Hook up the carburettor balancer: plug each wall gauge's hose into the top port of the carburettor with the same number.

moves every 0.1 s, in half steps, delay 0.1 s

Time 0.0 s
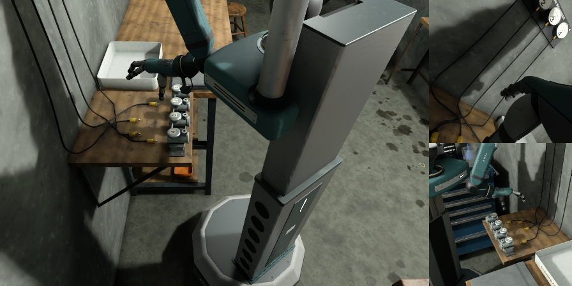C549 R457651441453588511417452528096t515488623i521606624m504606625e479535439

hold
B499500503
B497500512
B495500525
B492500539
B490500550
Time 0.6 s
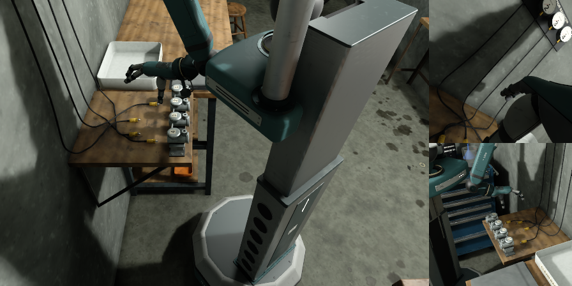C549 R456652433453588508415452523096t515488623i521606624m504606625e478535432

R501500497 B488499559
B486499567
B484499573
B483499577
B483499580
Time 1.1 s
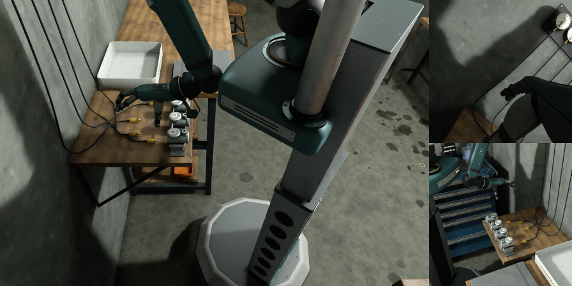C549 R458652400452588496412452501096t515488623i521606624m504606625e479535405

R500500500 B483499580
B484499577
B485499572
R500498500500500500500 B486499566
B488499558
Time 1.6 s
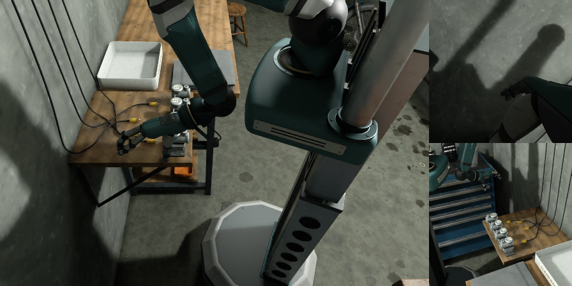C549 R469652366455588483415452477096t515488623i521606624m504606625e488535377

B490499547
B492499535
R499500503 B495500523
R499500503 B497500511
B494500505
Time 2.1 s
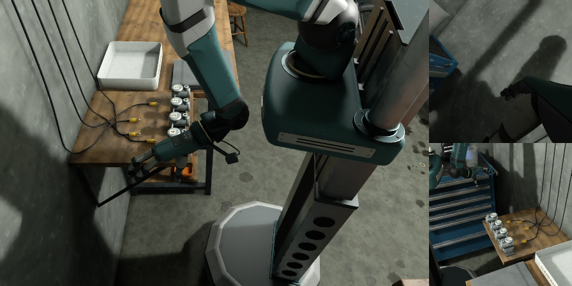C549 R477651353457588478418452467096t515488623i521606624m504606625e495535366

B483500507
B469499514
B456499520
B446499523
B439498526
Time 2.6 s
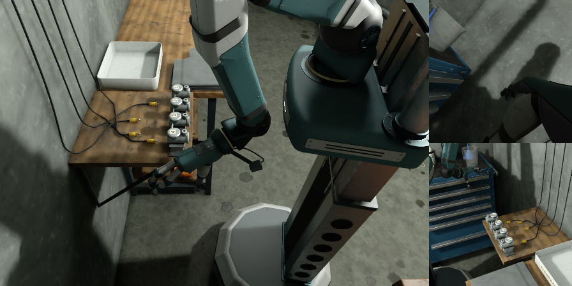C549 R496651344459588476420452463096t515488623i521606624m504606625e514535358

B437498529
B439498527
B443499524
B451499521
B462499517
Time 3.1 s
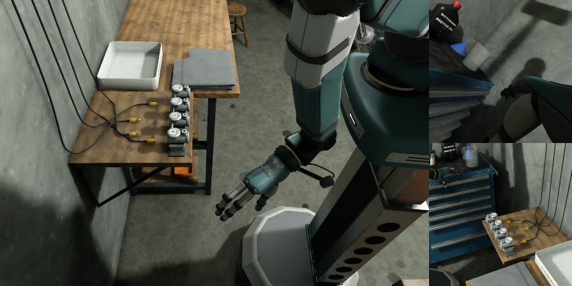C549 R532651332461588472424452455096t515488623i521606624m504606625e548535347

B476499512
B490500504
R494502502
hold
hold
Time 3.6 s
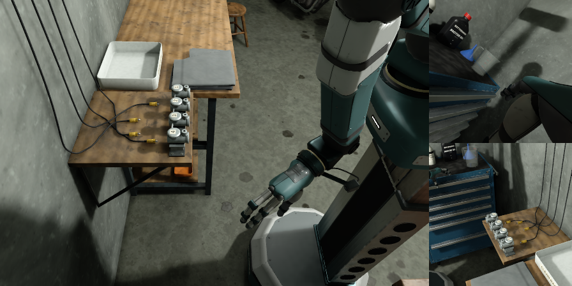C549 R539652330462588471425452454096t515488623i521606624m504606625e555535345

hold
hold
hold
hold
R500506500e500506500
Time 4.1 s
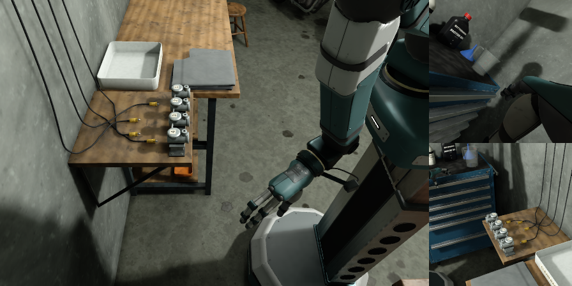C549 R539651330462588471425452454096t515488623i521606624m504606625e555535345

R500518500e500518500
R500532500e500532500
R500542500e500542500
R500552500e497552497
R501554502e495556498
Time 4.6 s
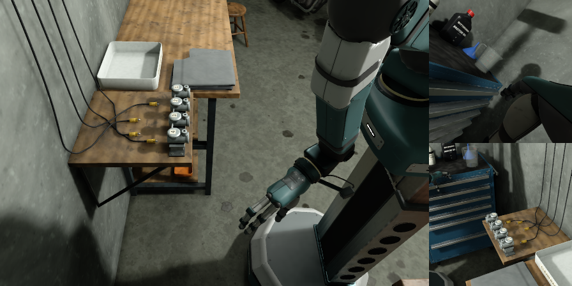C549 R539661329462588471425452454096t515488623i521606624m504606625e554544345

R499548503e497550499
R498542501e500542500
R500540500500500500500e500540500
R500540500e500540500
R500540500e500540500
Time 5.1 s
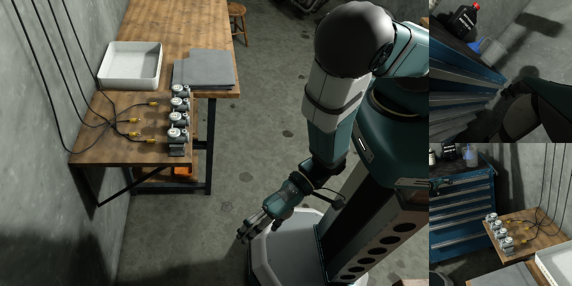C549 R539673330462588471425452454096t515488623i521606624m504606625e554557344

R500540500e500540500
R501540502e500540500
R500538500e501538502
R500538500e501538502
R500540500e500540500
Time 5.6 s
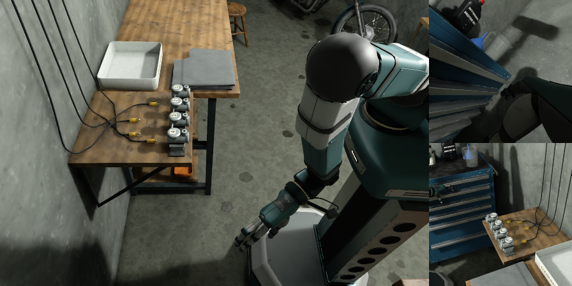C549 R539683330462588471425452454096t515488623i521606624m504606625e554567344

R500540500e500540500
R500536500e503536501
R500526500e506524504
Re506512504
hold
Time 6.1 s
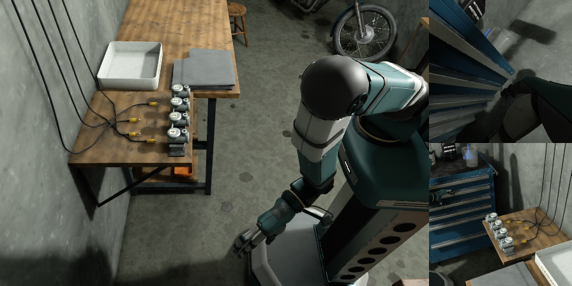C549 R539691330462588471425452454096t515488623i521606624m504606625e555575345

hold
R500502500
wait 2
Rm500497500
Ri498500500m500480498
Ri496500500m500453483
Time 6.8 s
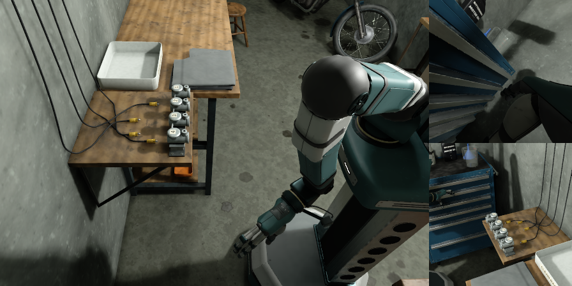C549 R539691330462588471425452454096t515488623i521606624m504601625e555575345

Ri495500500m502444459
Rm502459454
Ri498500500m502483466
hold
hold
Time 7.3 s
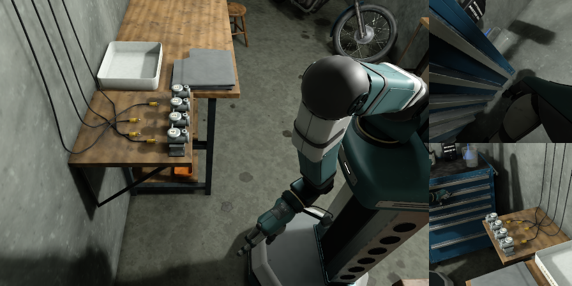C549 R539691330462588471425452454071t515488623i516605624m506544576e555575345

R478504505499506498500t500502501i499498501
R450510511498512496500t500511501i499489501m500500499
R423514518498518494500t500512501i500489501
R406514523495522493500t500513501i500486497
R400510530495524493500i500488489
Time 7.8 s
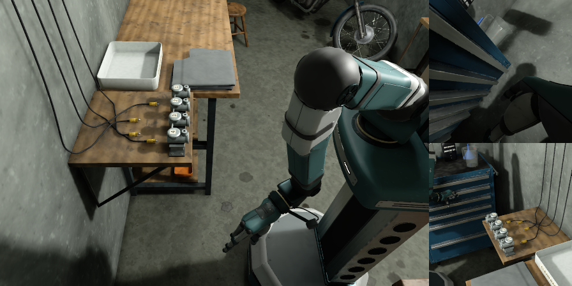C549 R525694332462589474419454464054t515499625i515592625m506544574e551573352

R399508537495524493500i501486483
R400502546497524493500t500501498i501489486
R401498549497524493500t500504494i501490492
R404494555495522493500t500509487i501492498
R406492560496522495500t500511483
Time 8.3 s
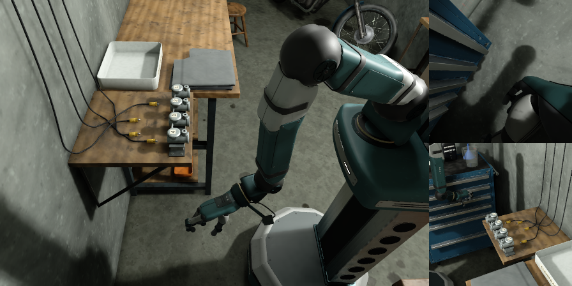C549 R499694343463590478410459484035t516509620i517573608m506544574e547571365

R410490565496522495500t500510486
R414486568496522495500t501509492
R418482573496522495500t500504500i500499500
R421478575496522495500t500503500i501494498m500500499
R426476580494522496500i500499500m500500501
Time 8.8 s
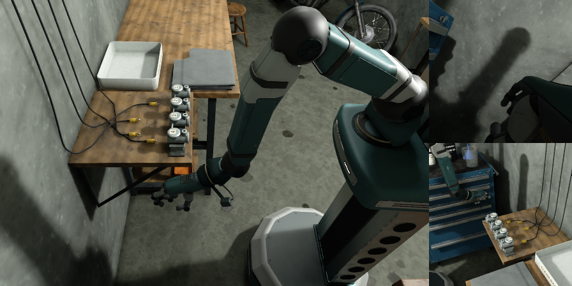C549 R476691360463591481407463504021t516520608i517569607m506544574e546569377

R429474583494522496500t501503498i500501500m500500501
R436472584496520495500t501503499m500500501
R438470588496520495500
R443468590495520498500
R448468592495520498500
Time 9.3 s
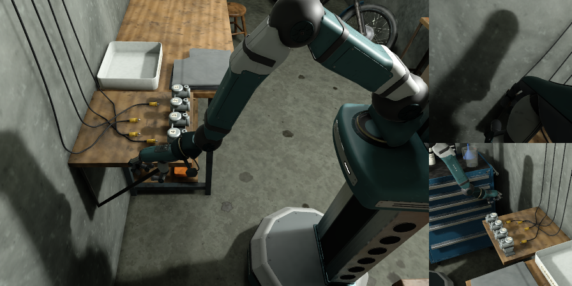C549 R459683382464592483408468523018t517524606i517570607m506543575e546567388

R454468594494520496500
R455466598494520496500
R460464598497518497500
R465464600497518497500
R471464600494520496500
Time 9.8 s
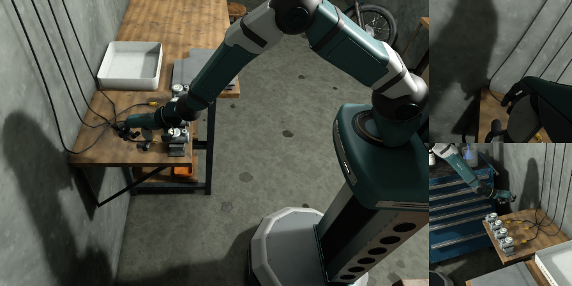C549 R447674406464592485413473540018t517524606i517570607m506543575e547566398

R476464602494520496500
R479464603495520498500
R484466605495520498500
R489468605494518496500
R494470607494518496500
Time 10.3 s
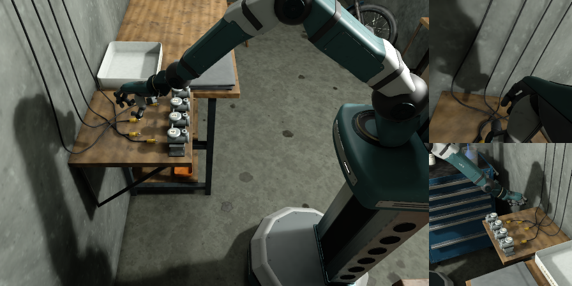C549 R442665433465592485420478557018t517524606i517570607m506543575e549566408

R498478610493520494500
R501494604492518492500
R503534577494514492500
R503572547494508492500
R502584521496504491500
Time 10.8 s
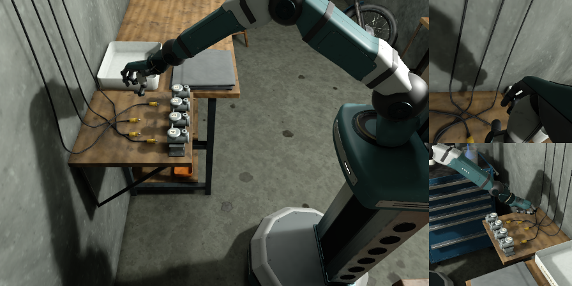C549 R442670454469594484428488568018t517524606i517570607m506543575e548575417

R503576507497500493500
R504558500498500494500
R504542500498500496500
R503522501499500498500
hold
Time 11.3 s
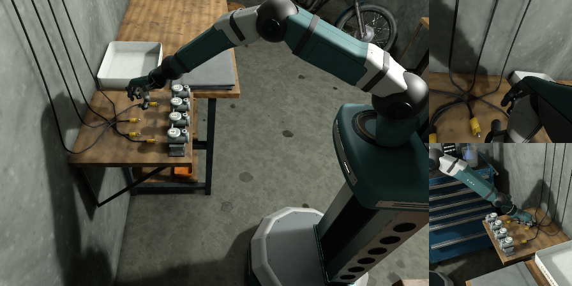C549 R442684455474595482428493569018t517524606i517570607m506543575e544584419

R500498500
hold
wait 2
R497508493
R494516485500498500500
R490526478500496500500
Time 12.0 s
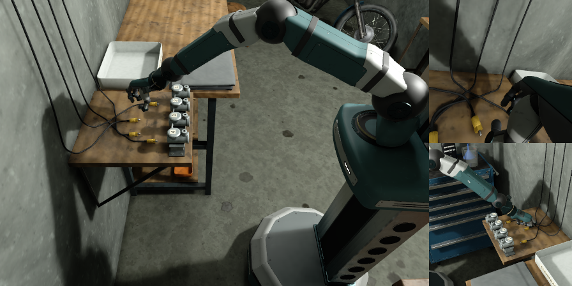C549 R442685453474595482427493568018t517524606i517570607m506543575e544585419

R487530475500496500500
R488532477500496500500
R491530480500496500500
R494530487
R498530494
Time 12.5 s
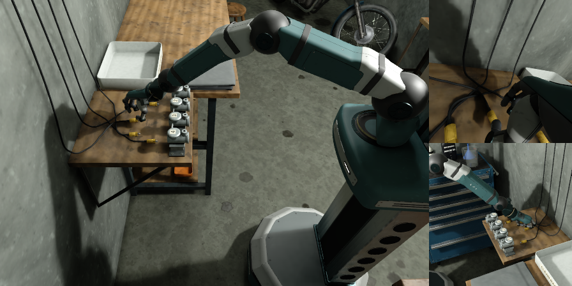C549 R439693448475595481425493566018t517524606i517570607m506543575e541592417

R499524498
R500516500
R500514500
R500514500
hold
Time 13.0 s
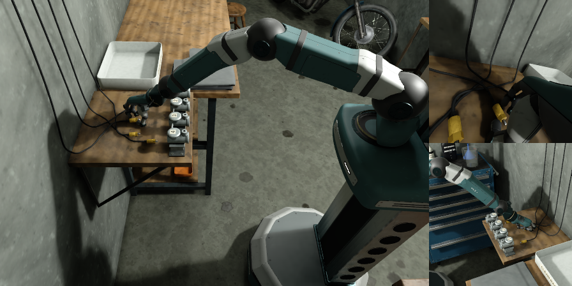C549 R439698448475595481425493566018t517524606i517570607m506543575e540595417

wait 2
R500504500t500505500i500495500
R500502500
R498502501502498499500
Ri500495500
R500502500503496497500
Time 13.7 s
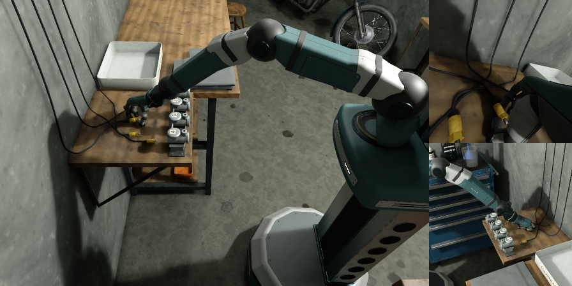C549 R439698448475595482425493565011t517528606i517565608m506543575e540596417

R500502500503496497500t500498501i500499500
R500502500504496498500t500500499i501498499m500500499
R500502500504496498500t500504498i501496497m500500497
R500502500508488494500t500506498i501493497
R498500501515480489500m500500497
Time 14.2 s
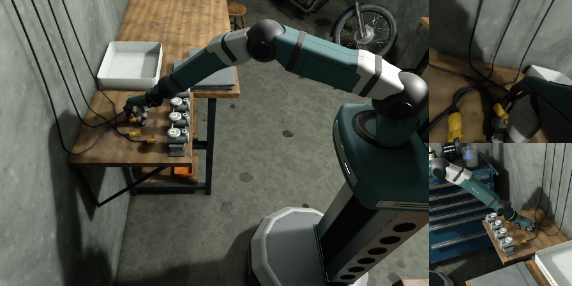C549 R439699448478596484422493562007t518530605i518562606m506543573e540596417

R497500499519476488500t501506499i501493498m500500497
R499500498519476489500t500504500i500496500m500500497
R499500498518476492500t500502500i500498500m500500497
R499502498518476492500m500500497
R497502499519476494500t500502499i501496499m500500497
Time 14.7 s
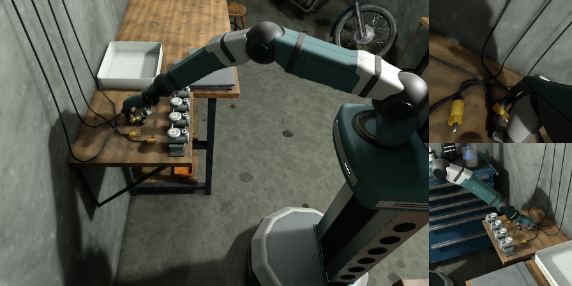C549 R439698449489599497410492543004t518533606i518560607m506543568e539597417

R497502499522476495500t500503498i501495498m500500497
R499502498522474495500i501494498m500500497
R500502500520478496500t500504498
R500502500513486499500i501494498m500501498
Ri501494497
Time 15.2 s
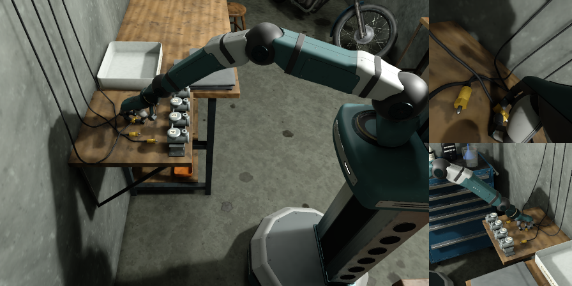C549 R439698449493599513403490521002t518534604i518559607m506543564e539597416

Rt500506498i501492497m500501499
hold
hold
R500490500497504503500
R501474502496508506500t501512494i503487493m500500501
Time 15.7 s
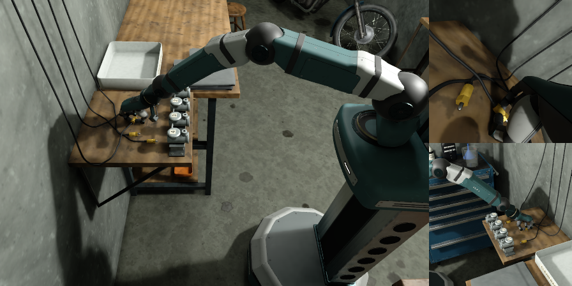C549 R439698449492599514403489520002t518535605i518558607m506545563e539596416

R502444504491514515500t502518490i504482489
R505418502487520521500t502514493i503486492m500501500
R505406502484522524500t501511495i502489494m500501498
R505408502484522524500i502490495
R509418505482522525500m500500499
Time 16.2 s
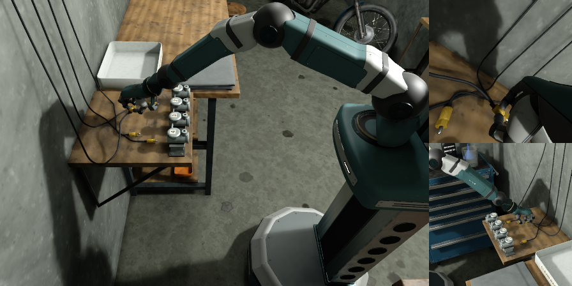C549 R439680449478597506410477536002t517535605i518557607m506546562e544580415

R517430510482522525500
R523442514482522523500
R527450517482522523500
R532460519484520524500
R538466523484520524500
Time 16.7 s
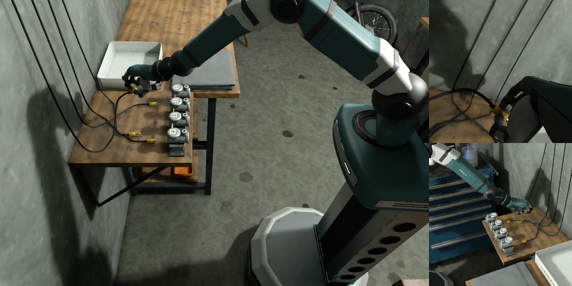C549 R444664452457590497426466558002t517535606i519557608m506545562e551567416

R541472524482520525500t503512494i502488493m500500501
R542476526482520525500t503511495i502490494
R542480527482520525500
R545484528483520527500i501490494
R548488530483520527500
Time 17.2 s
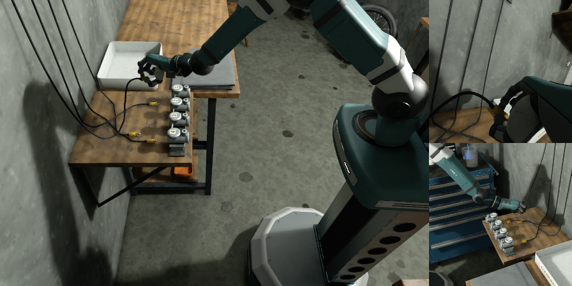C549 R454656459436577494446462575002t518535606i520557608m506545563e557561418

R549490529483518527500t502512494i501489494
R550492531483518527500t502511494i501490494
R550494531484518529500t503512494i502489494
R550496531484516529500
R548498530484516529500
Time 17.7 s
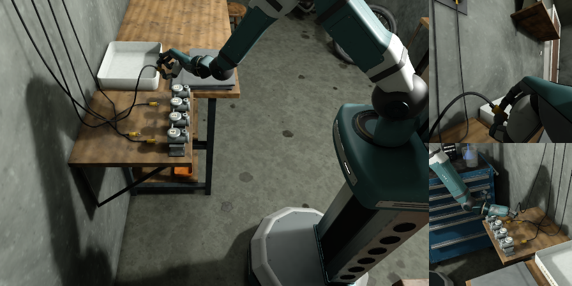C549 R467653466418557495469464588002t518535606i521557608m506545563e560561423

R547500528482514529500
R544504527483514531500t503513493i498487492
R544508527485512531500t503511495i498490494
R539512525486510532500
R536518522484508533500
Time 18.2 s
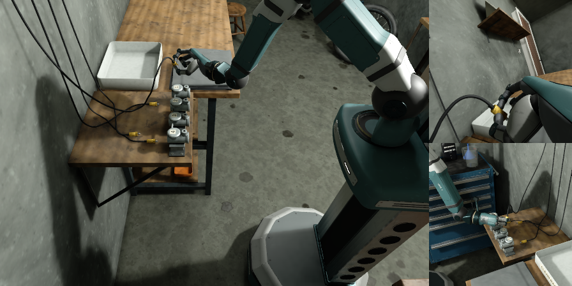C549 R478653474405533499489472596001t518535606i522557608m506545563e559566429

R530526520484506533500
R522538515484504533500
R512550508486502532500
R505550502489500529500
R503546501491498524500
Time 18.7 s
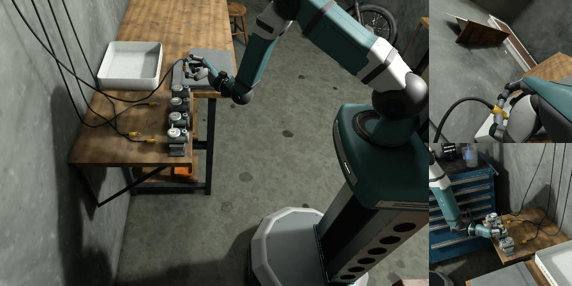C549 R483661477400503500500485599001t518535606i523556608m506545563e554583436

R501534502493498518500t504511494i498489493
R500524500495498513500
R500512500
Ri494489493
R501498502500500500500
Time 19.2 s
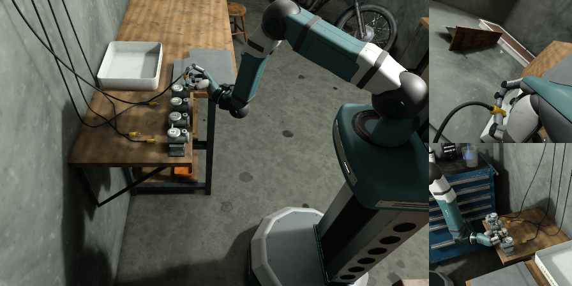C549 R483667477400491499500490599001t518535606i527555608m506545563e552592437

hold
Rt504511494i499490494
hold
Ri502492495
hold
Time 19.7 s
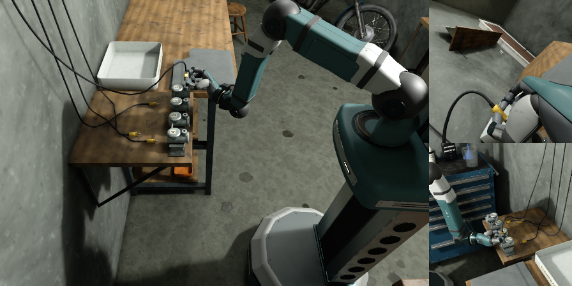C549 R484667477400491499500490599002t521534606i518557608m506545563e552592437

hold
hold
hold
hold
hold
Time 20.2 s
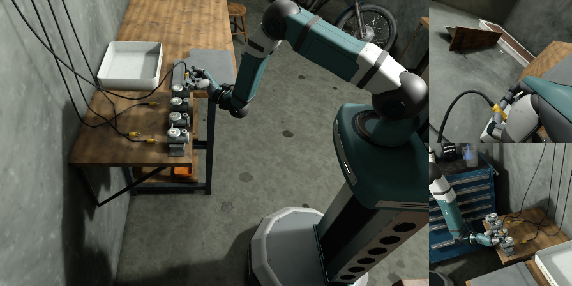C549 R484667477400491499500490599002t521535606i519557608m506545563e552592437

hold
hold
hold
hold
hold
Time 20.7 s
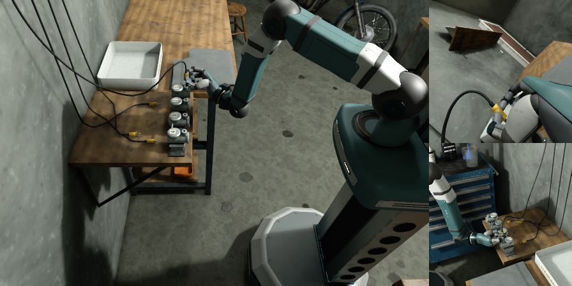C549 R484667477400491499500490599002t521535606i519557608m506545563e552592437

hold
hold
hold
R500506500
R501512502501500497500
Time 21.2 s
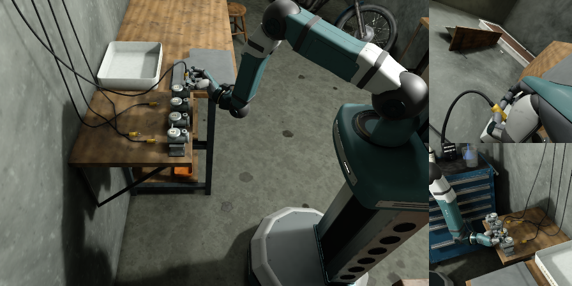C549 R484667477400491499500490599002t521535606i519557608m506545563e552592437

R501514502502500495500
R501514502
R501514502501500497500
R501514502501500497500
R500514500
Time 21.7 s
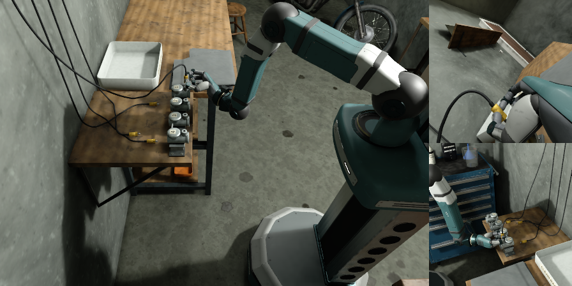C549 R484671478400494500500489599002t521535606i519557608m506545563e552595438

R502512499t500511495i501490495
R501510497
R501510497
Rt500513492i502488493
Rt500515491i503486492
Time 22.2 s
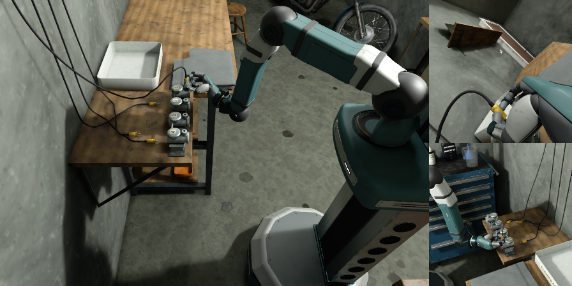C549 R484673478400494500500488599001t521535606i518557608m506545563e551597438

Rt500518489i503484489
R500504500t500520488i502481487
Rt501522486i504480486
Rt502522485i505479485
hold
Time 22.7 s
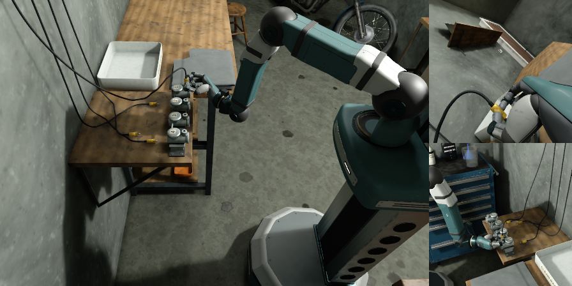C549 R484673477400494499500488599001t521535606i519557608m506545563e551597438

Rt501522485
hold
hold
R501510497
R500514496
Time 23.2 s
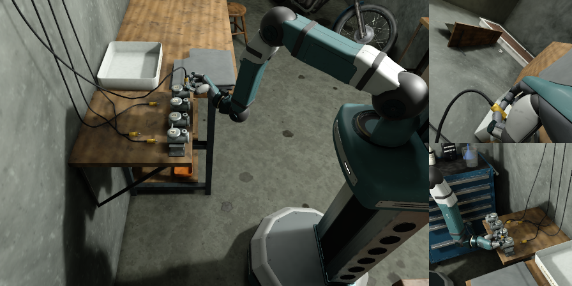C549 R484674478400494499500488599000t521536606i518557608m506545563e551597438

R499520494
R501524493
R502528495
R502530495
R502524495
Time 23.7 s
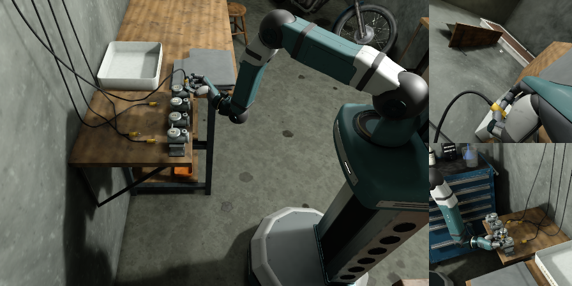C549 R483676477400494499500487599000t522537606i518558608m506545563e550600438

hold
hold
R503522497
R504512498
R502502499
R502496499
